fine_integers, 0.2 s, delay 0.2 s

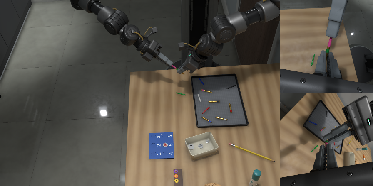R 536 -85 147, 14 80 -58, 38 49 78, 4. L 545 -33 121, -10 -56 -82, -98 17 0, 6. Camera 1509 87 1106, -62 -21 -75, -20 97 -10
53572,-8483,14706,-6354,-26668,-14162,378,54473,-3279,12064,16868,-20095,5306,583

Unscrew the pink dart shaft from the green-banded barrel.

53547,-8455,14778,7070,-30748,-15187,0,54474,-3289,12083,16873,-20104,5290,36
